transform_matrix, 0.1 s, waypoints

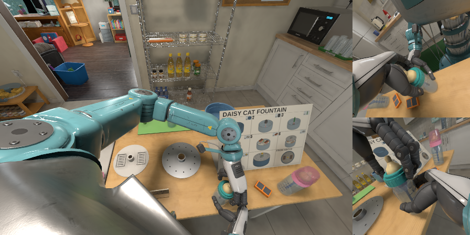R 348 17 55, 40 80 -44, 89 -45 -1, 50, tips 16 12 124, 21 77 125, 5 78 125. L 347 19 130, 0 1 -100, 47 88 1, 64, tips 15 -7 125, 24 -86 125, 7 -86 126. Base. Head 40 45. Camera 112 53 643, 54 45 -71, 64 -76 0
right matrix: 0.203 0.892 0.405 0.348 0.388 -0.453 0.803 0.017 0.899 -0.006 -0.438 0.055; gripper: 0.050; thumb: 0.016 0.012 0.124; index: 0.021 0.077 0.125; middle: 0.005 0.078 0.125
left matrix: -0.880 0.475 -0.004 0.347 0.475 0.880 0.013 0.019 0.009 0.010 -1.000 0.130; gripper: 0.064; thumb: 0.015 -0.007 0.125; index: 0.024 -0.086 0.125; middle: 0.007 -0.086 0.126
base: 0.000 0.000 0.000
head: 0.701 0.788

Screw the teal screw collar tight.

right matrix: 0.210 0.888 0.410 0.348 0.395 -0.461 0.795 0.017 0.894 -0.006 -0.447 0.055; gripper: 0.036; thumb: 0.019 0.050 0.114; index: 0.020 0.055 0.120; middle: 0.004 0.063 0.121
left matrix: -1.000 0.023 -0.002 0.345 0.023 1.000 0.005 0.018 0.002 0.005 -1.000 0.131; gripper: 0.063; thumb: 0.015 -0.008 0.125; index: 0.024 -0.084 0.125; middle: 0.007 -0.084 0.126
head: 0.693 0.791
